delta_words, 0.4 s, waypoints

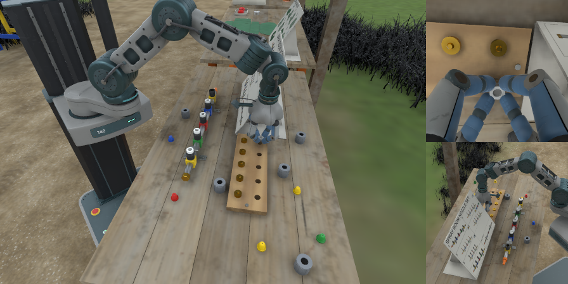R 159 539 658, -1 99 10, 78 -6 62, 16, tips 0 -16 157, 17 0 157, 0 19 157, -18 0 157. Base. Camera 588, -1 65 76, 100 2 0

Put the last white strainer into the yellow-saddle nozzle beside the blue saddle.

R left 28 up 41 near 6 close 15t500508496i487500494m500487494r511500494 B500500500
